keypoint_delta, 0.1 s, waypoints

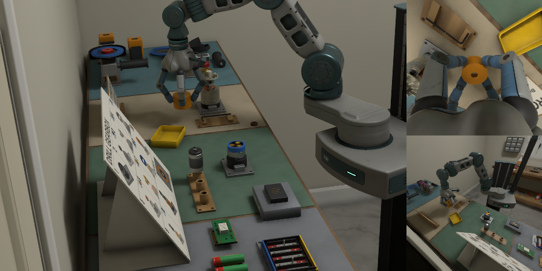R -109 754 1952, -1 100 0, -100 -1 -2, 49, tips 0 -33 156, 34 0 157, 0 35 157, -34 0 157. Base. Camera 838, -2 41 91, 100 6 0

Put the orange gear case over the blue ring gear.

R534479424485499513519500481t500510497i484500494m500484494r517500494
